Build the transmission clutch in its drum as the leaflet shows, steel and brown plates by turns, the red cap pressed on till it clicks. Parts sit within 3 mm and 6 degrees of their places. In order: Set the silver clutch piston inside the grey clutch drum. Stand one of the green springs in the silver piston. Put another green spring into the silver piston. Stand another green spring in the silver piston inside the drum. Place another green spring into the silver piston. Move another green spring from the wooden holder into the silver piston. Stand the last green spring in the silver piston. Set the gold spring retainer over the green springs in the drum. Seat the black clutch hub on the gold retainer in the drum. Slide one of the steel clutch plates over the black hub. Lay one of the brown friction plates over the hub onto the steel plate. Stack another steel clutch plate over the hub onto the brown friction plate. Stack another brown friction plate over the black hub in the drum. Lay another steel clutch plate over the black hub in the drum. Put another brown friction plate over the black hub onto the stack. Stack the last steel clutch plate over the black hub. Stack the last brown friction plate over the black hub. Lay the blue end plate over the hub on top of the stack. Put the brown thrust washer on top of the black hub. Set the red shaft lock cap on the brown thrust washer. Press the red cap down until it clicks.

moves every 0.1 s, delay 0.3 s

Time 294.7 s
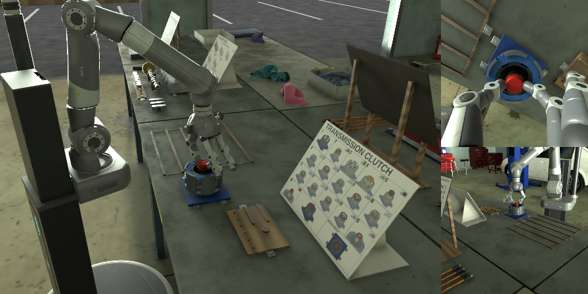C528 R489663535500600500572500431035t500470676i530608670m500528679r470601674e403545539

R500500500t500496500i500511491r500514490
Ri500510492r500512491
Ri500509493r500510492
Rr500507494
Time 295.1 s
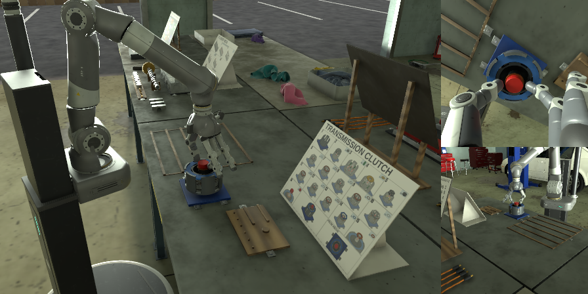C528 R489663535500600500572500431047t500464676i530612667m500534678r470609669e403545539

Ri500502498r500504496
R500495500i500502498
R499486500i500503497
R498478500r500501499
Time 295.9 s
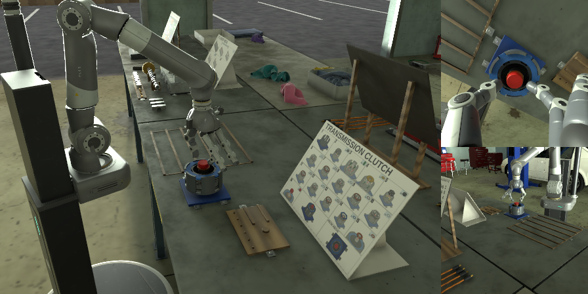C528 R488657535500600500572500431050t500462676i530622660m500535678r470624657e399545537

R493478500
R497487500
R499495500
hold
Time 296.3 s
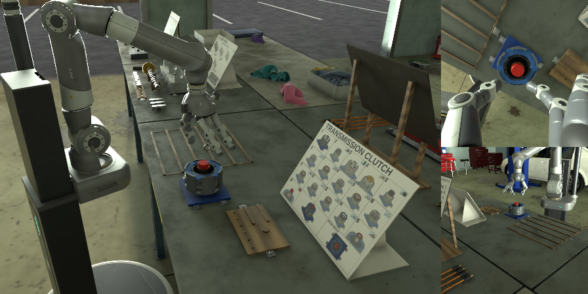C528 R485644535501600500572499431050t500462676i530622659m500535678r470624657e390545531

hold
R500500500
hold
hold
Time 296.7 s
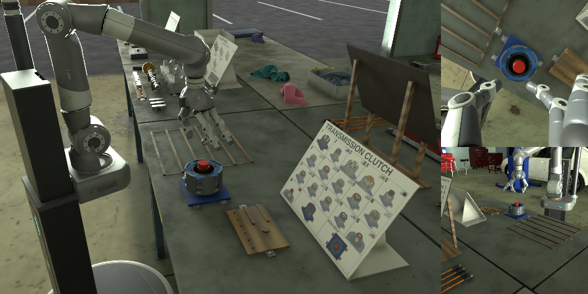C528 R484640535500600500572500431050t500462676i530622659m500535678r470624657e388545530

hold
hold
hold
hold
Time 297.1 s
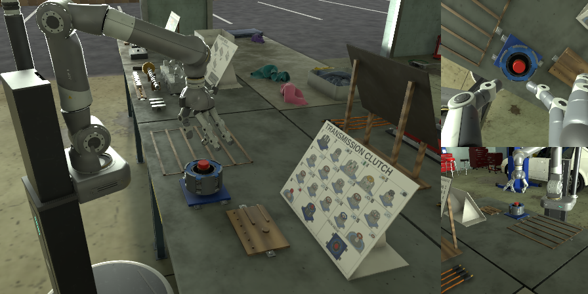C528 R484640535500600500572500431050t500462676i530622659m500535678r470624657e388545531

hold
hold
hold
hold
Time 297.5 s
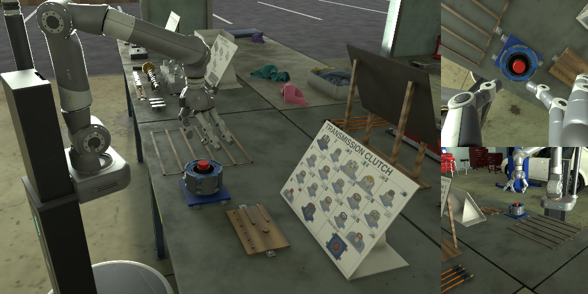C528 R484640535500600500572500431050t500462676i530622659m500535678r470624657e388545531

done
